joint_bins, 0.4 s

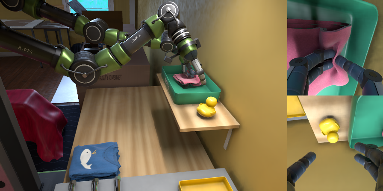R joints -7 53 72 -44 -98 -89, 816 -211 471, 50 0 -86, 0 100 0, 70, tips 0 -44 145, 12 43 147, -12 43 147. L joints -13 63 28 -25 -31 -151, 915 66 344, 40 0 -92, 92 2 40, 0, tips 0 8 143, 12 -9 145, -12 -9 145. Torso joints 730. Base. Camera 525 -840 776, 12 85 -51, 99 -13 2

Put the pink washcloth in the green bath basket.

128 128 128 128 128 128 142 128 128 128 128 128 128 128 128 128 128 129 124 125 131 131 0 128 127 127 128 128 128 128 128 128 128 128 128 128
